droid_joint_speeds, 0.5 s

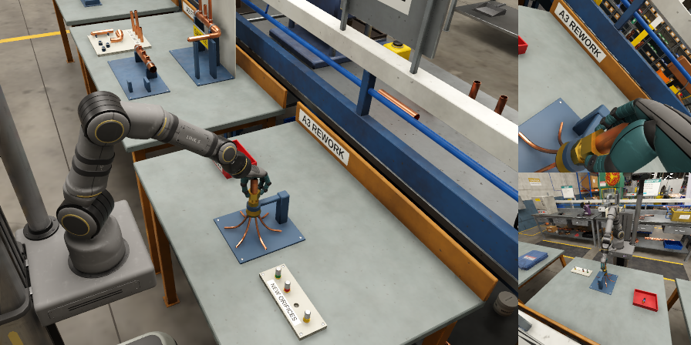R joints 36 13 37 120 -23 14 18, 503 7 164, -1 0 -100, 100 1 -1, 27, tips 12 19 104, 20 58 105, 5 59 105. Torso joints 555. Base. Camera 55 -862 1024, 37 69 -63, 89 -45 3

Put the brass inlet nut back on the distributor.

[-0.81, 0.23, -0.38, -0.35, -0.77, 1.18, 2.32, 0.85, 0.000, 0.000, 0.000, 0.000, 0.000, 0.000, 0.000, 0.000, 0.000, 0.001, 0.000, 0.000, 0.000]
